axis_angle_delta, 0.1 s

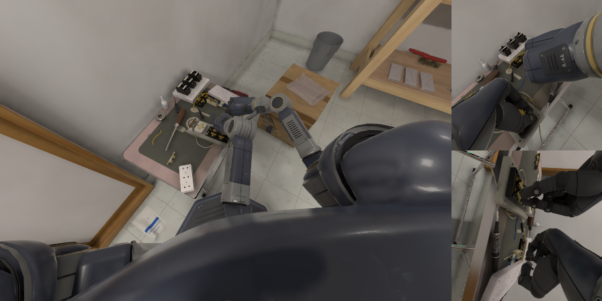R 552 -209 533, 81 3 -59, -3 100 0, 4, tips 17 33 106, 18 61 108, 6 43 74, -10 41 66, -22 39 59. L 442 -152 522, 11 -18 -98, -94 -35 -4, 0, tips 15 -37 125, 17 -51 125, 6 -44 66, -10 -41 59, -22 -41 54. Camera 91 -21 1083, 42 -13 -90, -31 -95 0

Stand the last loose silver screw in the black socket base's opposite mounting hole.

right position: 0.0 0.0 0.0; rotation: -0.49 0.86 -0.10 0.1; gripper: 0.5; thumb: 0.0 0.0 0.0; index: 0.0 0.0 0.0; middle: 0.0 0.0 0.0; ring: 0.0 0.0 0.0; little: 0.0 0.0 0.0
left position: 0.0 0.0 -0.3; rotation: -0.15 -0.15 -0.98 0.1; thumb: 0.1 -0.7 -0.2; index: 0.1 0.5 -0.2; middle: 0.0 0.0 0.0; ring: 0.0 0.0 0.0; little: 0.0 0.0 0.0
